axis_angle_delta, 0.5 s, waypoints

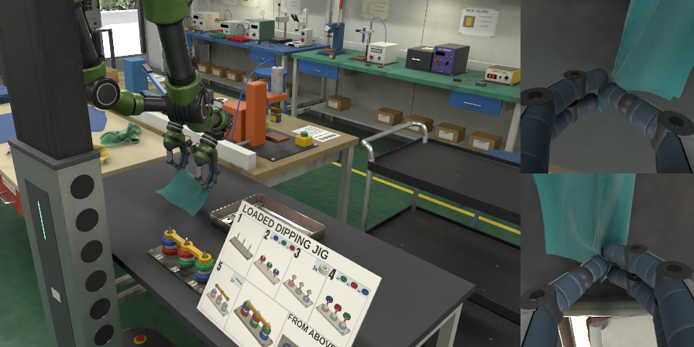R 409 10 89, 1 0 -100, 100 -2 1, 0, tips 0 -8 146, 12 6 147, -12 6 147. L 446 206 91, 16 0 -99, -99 -5 -16, 0, tips 0 4 144, 12 -8 147, -12 -13 145. Base. Camera -624 -1131 814, 69 60 -41, 66 -75 2

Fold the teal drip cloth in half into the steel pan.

right position: -1.7 -0.1 3.7; rotation: -0.07 -0.97 -0.22 9.2; thumb: 0.0 1.2 -0.5; index: 0.0 -0.8 -0.3; middle: 0.0 -0.9 -0.4
left position: -2.1 0.2 3.6; rotation: 0.07 -0.90 -0.42 7.0; thumb: 0.0 -0.4 -0.2; index: 0.0 0.7 -0.3; middle: 0.0 0.1 -0.1
base: 0.0 0.0 0.0
